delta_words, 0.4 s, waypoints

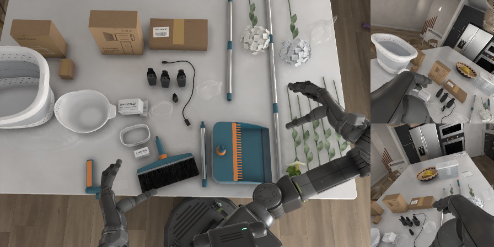R 297 783 281, -78 61 11, 18 4 98, 96, tips 15 -12 123, 21 106 124, 4 106 125, -13 107 122, -28 104 102. L -120 786 84, 54 50 68, 79 -3 -61, 96, tips 15 12 123, 21 -106 124, 4 -106 125, -13 -107 122, -28 -104 102. Camera 2171, 1 96 28, 100 -1 0

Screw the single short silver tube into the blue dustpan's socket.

R left 4 down 11 away 5 tipnear 1 cw 1 close 4t500511503i500494502m500497501r500495500l500497502
